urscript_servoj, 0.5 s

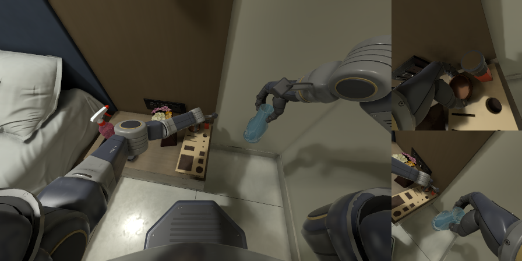R joints 69 91 -59 124 83 -88 44, 404 -215 433, 0 0 -100, 98 17 0, 33, tips 15 22 124, 24 70 125, 7 70 125, -10 43 56, -22 42 51. L joints -7 62 -92 32 37 -50 73, 644 7 53, -3 3 -100, -99 -17 3, 67, tips 15 -3 125, 24 -85 125, 6 -86 125, -10 -43 56, -22 -42 51. Torso joints 259. Base. Head 0 54. Camera 106 -1 758, 58 0 -82, 0 -100 0
servoj([1.2122, 1.5943, -1.0321, 2.1714, 1.4405, -1.5406, 0.7687]) # right
rq_move(166) # right
set_thumb([0.015, 0.022, 0.124]) # right
set_index([0.024, 0.070, 0.125]) # right
set_middle([0.007, 0.070, 0.125]) # right
set_ring([-0.010, 0.043, 0.056]) # right
set_little([-0.022, 0.042, 0.051]) # right
servoj([-0.1236, 1.0748, -1.5973, 0.5542, 0.6411, -0.8688, 1.2744]) # left
rq_move(77) # left
set_thumb([0.015, -0.003, 0.125]) # left
set_index([0.024, -0.085, 0.125]) # left
set_middle([0.006, -0.086, 0.125]) # left
set_ring([-0.010, -0.043, 0.056]) # left
set_little([-0.022, -0.042, 0.051]) # left
set_torso([0.259])
set_base([0.000, 0.000, 0.0000])
set_head([-0.0010, 0.9501])

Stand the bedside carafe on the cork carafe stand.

servoj([1.2118, 1.5951, -1.0312, 2.1699, 1.4416, -1.5411, 0.7681]) # right
rq_move(206) # right
set_thumb([0.017, 0.053, 0.114]) # right
set_index([0.022, 0.054, 0.120]) # right
set_middle([0.006, 0.056, 0.119]) # right
set_little([-0.021, 0.042, 0.051]) # right
servoj([-0.0737, 1.0590, -1.5992, 0.6043, 0.6189, -0.8334, 1.3035]) # left
rq_move(117) # left
set_thumb([0.016, -0.023, 0.124]) # left
set_index([0.023, -0.076, 0.125]) # left
set_middle([0.006, -0.077, 0.124]) # left
set_ring([-0.011, -0.043, 0.056]) # left
set_little([-0.021, -0.041, 0.051]) # left
set_base([0.000, 0.000, -0.0001])
